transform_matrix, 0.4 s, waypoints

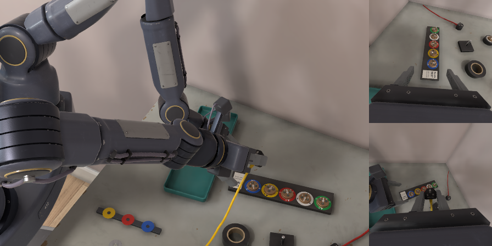R 599 45 230, 61 49 -62, 78 -50 36, 29. L 561 149 61, 69 -7 -72, -10 -99 0, 85. Base. Camera 593 -661 1079, -13 67 -73, 98 19 0
right matrix: 0.134 0.784 0.606 0.599 0.711 -0.502 0.493 0.045 0.690 0.365 -0.625 0.230; gripper: 0.029
left matrix: 0.716 -0.102 0.691 0.561 -0.075 -0.995 -0.069 0.149 0.694 -0.003 -0.720 0.061; gripper: 0.085
base: 0.000 0.000 0.000

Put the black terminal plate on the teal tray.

right matrix: 0.134 0.785 0.605 0.599 0.711 -0.502 0.493 0.044 0.690 0.364 -0.625 0.230; gripper: 0.000
left matrix: 0.632 -0.106 0.767 0.580 -0.069 -0.994 -0.081 0.147 0.772 -0.001 -0.636 0.038; gripper: 0.075
